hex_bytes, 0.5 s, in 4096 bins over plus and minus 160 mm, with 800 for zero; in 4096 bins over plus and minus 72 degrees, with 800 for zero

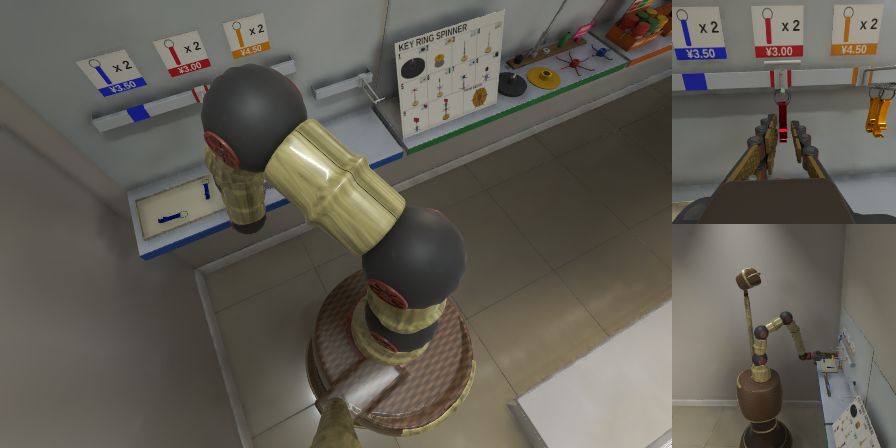R -315 627 589, -40 0 92, 92 -1 40, 22. Base. Camera 826, 0 89 45, 100 0 0

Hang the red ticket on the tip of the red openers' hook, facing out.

7DA81F69082C7CB7A8D4B800800800
